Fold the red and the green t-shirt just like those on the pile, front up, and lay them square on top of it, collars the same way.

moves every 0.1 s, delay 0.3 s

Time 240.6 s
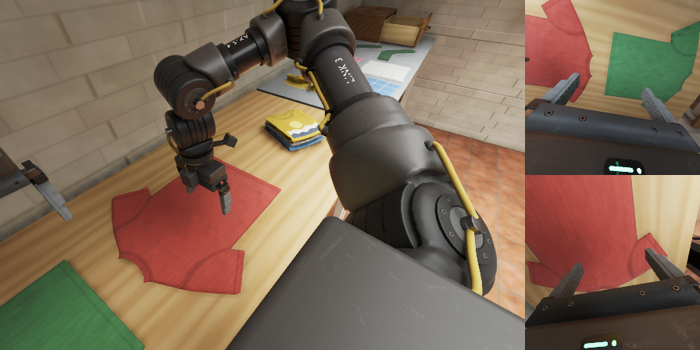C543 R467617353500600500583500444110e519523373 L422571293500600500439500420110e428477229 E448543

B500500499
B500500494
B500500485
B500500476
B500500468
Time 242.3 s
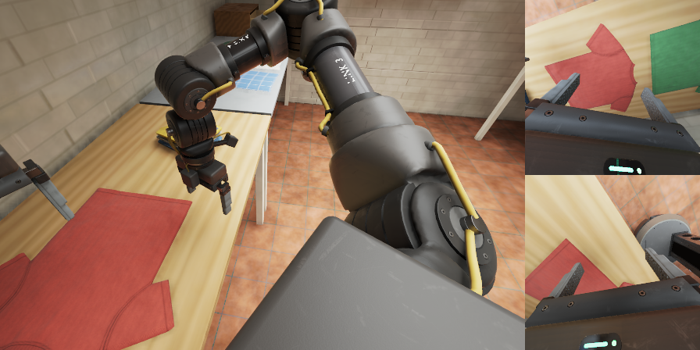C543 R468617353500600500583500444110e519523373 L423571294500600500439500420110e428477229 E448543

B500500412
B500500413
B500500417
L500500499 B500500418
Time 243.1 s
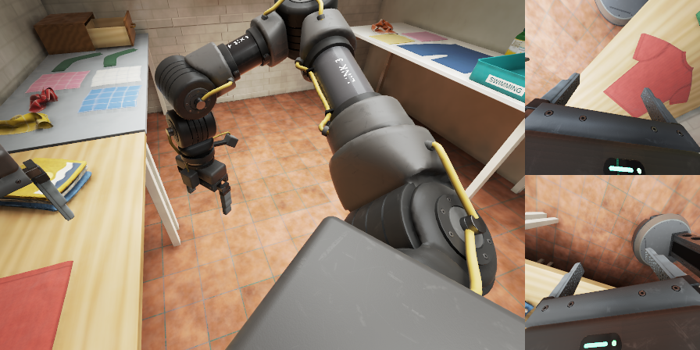C543 R468617353500600500583500444110e519523373 L423571294500600500439500420110e428477229 E448543

B500500442
B500500449
L500500499 B500500458
R499500499 B500500466
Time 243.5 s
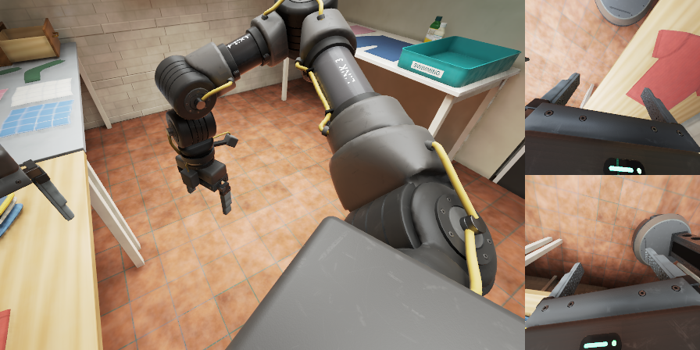C543 R468617353500600500583500444110e519523373 L423571294500600500439500420110e428477229 E448543

B500500472
L499500499 B500500480
L499500499 B500500489
R499500499 L499500499 B502500497
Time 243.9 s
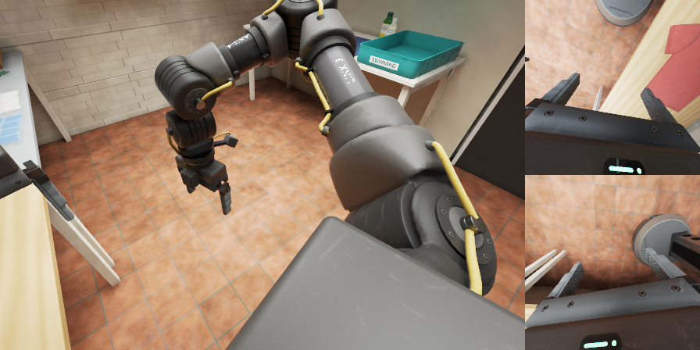C543 R467617353500600500583500444110e519523373 L423571293500600500439500420110e428477229 E448543

B511500500
B524500501
R497501502 B537500501
B549500501
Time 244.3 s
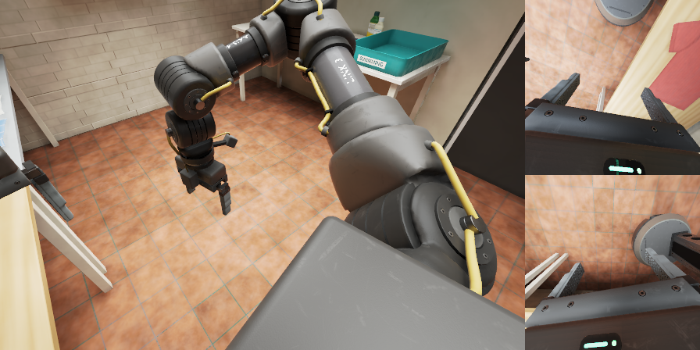C543 R467617353500600500583500444110e518523374 L422571293500600500439500420110e427477229 E448543

B558500501
B563500501
B566500501
B564500500
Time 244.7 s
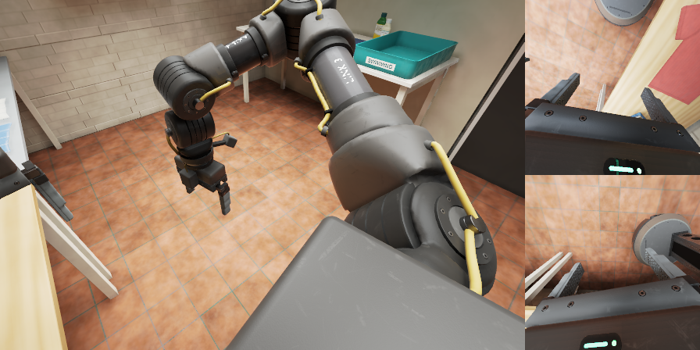C543 R467617353500600500583500444110e519523373 L422571293500600500439500420110e428477228 E448543

B562500500
B556500500
B546500500
B534500500
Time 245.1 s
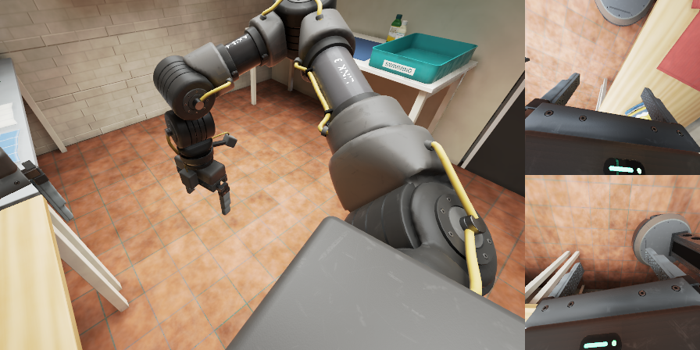C543 R467617353500600500583500444110e519523373 L422571293500600500439500420110e428477229 E448543

B521500500
B508500501
B501500506
B498500515
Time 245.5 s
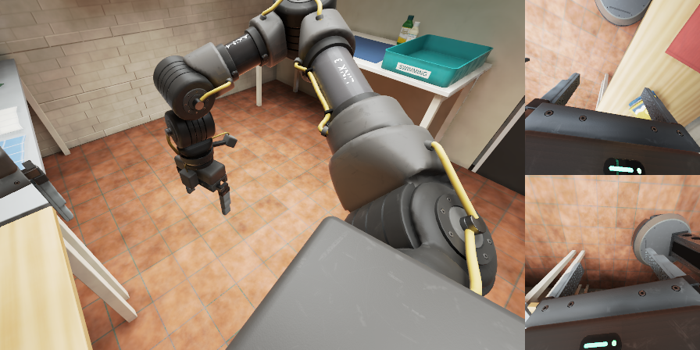C543 R467617353501600500583499444110e520523372 L423572293501600500439500420110e429477228 E448543

B499500526
R498500500500499500500 L497501499 B500500535
R497500500 B501500544
R498500499 B500500552
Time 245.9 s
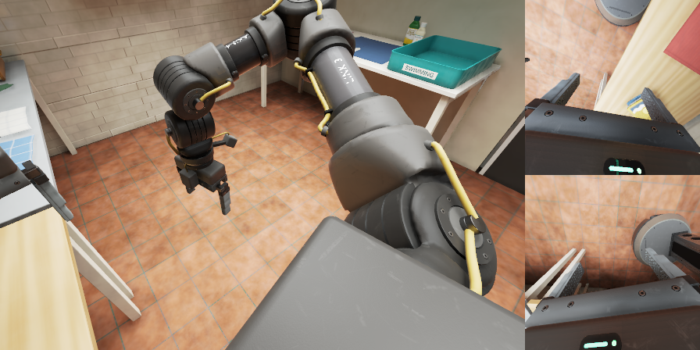C543 R467617353500600500583500444110e518523373 L422571293500600500439500420110e427477229 E448543

B500500559
L500499498 B500500566
B500500572
B500500576
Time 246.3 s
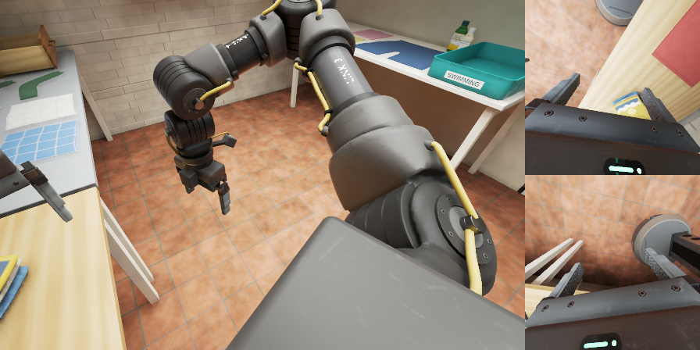C543 R467617353500600500583500445110e519523373 L422571293500600500439500420110e428477228 E448543

R499500500 B500500581
B500500583
R500499499 B500500586
B500500585
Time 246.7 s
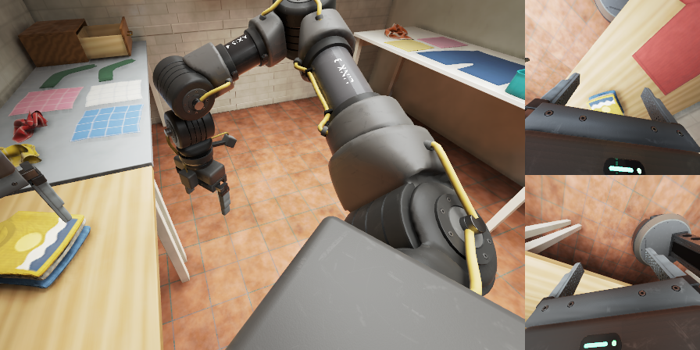C543 R467617353500600500583500445110e519523373 L422571293500600500439500420110e428477228 E448543

B500500585
B500500583
B500500581
B500500575
